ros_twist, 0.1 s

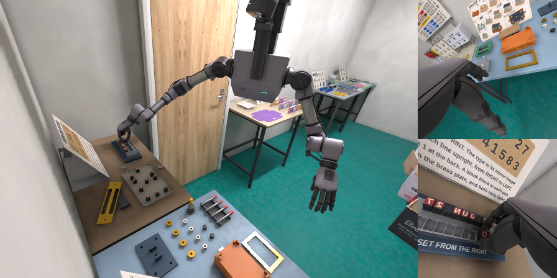R 338 -755 61, 1 0 -100, 69 -72 1, 7, tips 15 31 125, 22 62 126, 5 45 63, -12 43 55, -28 40 51. L 487 386 198, 0 0 -100, -100 0 0, 96, tips 15 12 123, 26 -105 124, 5 -106 125, -16 -106 122, -40 -102 103. Base. Camera 1214 162 795, -81 -29 -51, -38 92 8

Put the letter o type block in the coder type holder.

right_twist: {linear: {x: 0.030, y: 0.035, z: 0.055}, angular: {x: 0.00, y: 0.00, z: 0.00}}
right_gripper: {position: 0.012}
right_thumb: {thumb_x: 0.000, thumb_y: 0.000, thumb_z: 0.000}
right_index: {index_x: 0.000, index_y: 0.000, index_z: 0.000}
right_middle: {middle_x: 0.000, middle_y: -0.005, middle_z: 0.010}
right_ring: {ring_x: 0.000, ring_y: -0.005, ring_z: 0.010}
right_little: {little_x: -0.001, little_y: -0.005, little_z: 0.010}
left_twist: {linear: {x: 0.000, y: 0.000, z: 0.000}, angular: {x: 0.00, y: 0.00, z: 0.00}}
left_gripper: {position: 0.096}
left_thumb: {thumb_x: 0.000, thumb_y: 0.000, thumb_z: 0.000}
left_index: {index_x: 0.000, index_y: 0.000, index_z: 0.000}
left_middle: {middle_x: 0.000, middle_y: 0.000, middle_z: 0.000}
left_ring: {ring_x: 0.000, ring_y: 0.000, ring_z: 0.000}
left_little: {little_x: 0.000, little_y: 0.000, little_z: 0.000}
cmd_vel: {linear: {x: 0.000, y: 0.000}, angular: {z: 0.00}}
